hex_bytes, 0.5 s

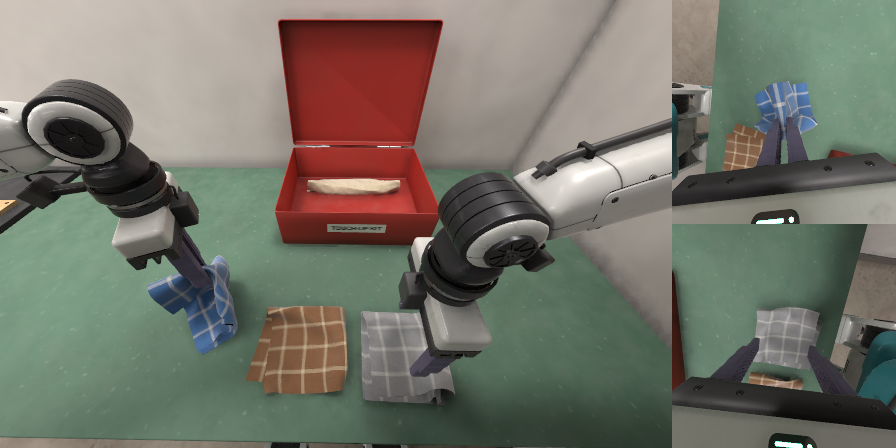R 124 395 137, 0 100 0, -2 0 -100, 90. L -231 350 218, 0 100 0, -38 0 93, 10. Base. Head 0 46. Camera 1278, 0 72 70, 100 0 0

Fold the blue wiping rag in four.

8008008008008008004BE7E88BA7ED8047FE766F4C800800800800800
